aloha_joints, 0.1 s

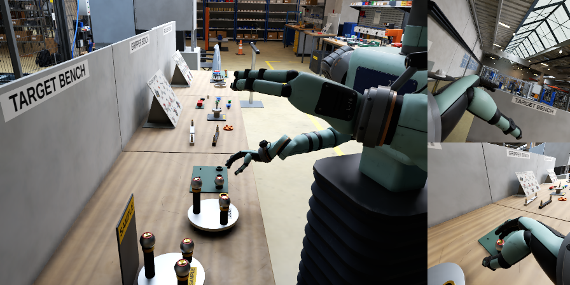R joints -37 19 -4 125 -20 -54 141, 284 -385 117, 78 12 -62, 14 -99 -1, 50, tips 13 8 105, 20 71 105, 6 71 105. L joints 28 65 1 110 114 -39 53, 481 241 569, 19 -96 -23, -92 -10 -38, 81, tips 13 10 103, 18 -89 104, 3 -89 105. Torso joints 457. Base. Camera 677 619 672, -28 -88 -39, -96 29 2
[0.492, 1.128, 0.015, 1.919, 1.991, -0.686, 0.922, 1.00, 0.013, 0.010, 0.103, 0.018, -0.089, 0.104, 0.003, -0.089, 0.105, -0.640, 0.332, -0.077, 2.187, -0.345, -0.937, 2.462, 0.62, 0.013, 0.008, 0.105, 0.020, 0.071, 0.105, 0.006, 0.071, 0.105, 0.457, 0.000, 0.000, 0.000]

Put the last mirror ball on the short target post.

[0.492, 1.127, 0.015, 1.919, 1.991, -0.685, 0.922, 1.00, 0.013, 0.010, 0.103, 0.018, -0.089, 0.104, 0.003, -0.089, 0.105, -0.650, 0.318, 0.009, 2.105, -0.372, -0.893, 2.519, 0.62, 0.013, 0.009, 0.105, 0.020, 0.071, 0.105, 0.005, 0.070, 0.105, 0.457, 0.000, 0.000, 0.000]
